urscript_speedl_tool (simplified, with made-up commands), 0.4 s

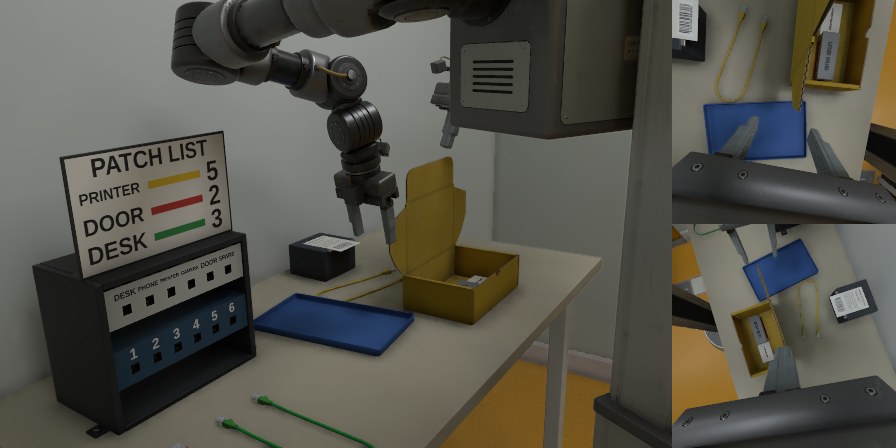R 226 186 1281, -33 91 -25, -72 -7 69, 0. L 57 320 1084, 15 97 19, 72 3 -69, 68. Base. Camera 501, -1 27 96, 100 4 0

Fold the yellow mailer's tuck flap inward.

right: speedl(in_tool([-0.007, 0.004, 0.032, -0.02, 0.04, -0.21]), a=5)
right: rq_move(255)
left: speedl(in_tool([0.011, -0.042, -0.007, 0.01, 0.03, 0.01]), a=5)
left: rq_move(97)
set_base([0.000, 0.000, 0.000])
